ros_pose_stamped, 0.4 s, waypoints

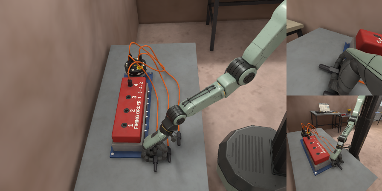R 614 491 819, -16 35 -92, 98 17 -11, 5, tips 22 38 128, 25 72 129, 8 52 78, -14 50 71. Camera 407 1102 1969, 23 -64 -73, -96 -24 -9
pose: {position: {x: 0.6145, y: 0.4907, z: 0.8188}, orientation: {x: -0.639, y: -0.743, z: -0.083, w: 0.181}}
gripper: {position: 0.0053}
thumb: {thumb_x: 0.0219, thumb_y: 0.0379, thumb_z: 0.1278}
index: {index_x: 0.0252, index_y: 0.0722, index_z: 0.1288}
middle: {middle_x: 0.0080, middle_y: 0.0524, middle_z: 0.0780}
ring: {ring_x: -0.0135, ring_y: 0.0500, ring_z: 0.0706}

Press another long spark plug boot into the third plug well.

pose: {position: {x: 0.6202, y: 0.4829, z: 0.8705}, orientation: {x: -0.619, y: -0.768, z: -0.080, w: 0.144}}
gripper: {position: 0.0000}
thumb: {thumb_x: 0.0248, thumb_y: 0.0539, thumb_z: 0.1200}
index: {index_x: 0.0272, index_y: 0.0572, index_z: 0.1230}
middle: {middle_x: 0.0080, middle_y: 0.0540, middle_z: 0.0751}
ring: {ring_x: -0.0135, ring_y: 0.0510, ring_z: 0.0676}
